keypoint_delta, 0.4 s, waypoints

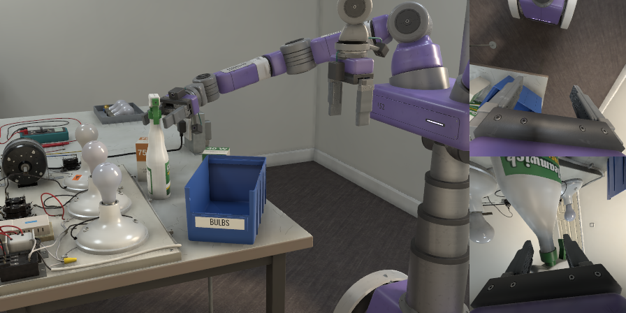R -203 317 1329, -53 22 -82, 84 -1 -54, 60. L 240 258 1114, 0 100 0, 37 0 -93, 94. Camera 518, 0 30 95, 100 1 0

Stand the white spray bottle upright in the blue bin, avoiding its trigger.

R500500500532500479468500521 L500500500
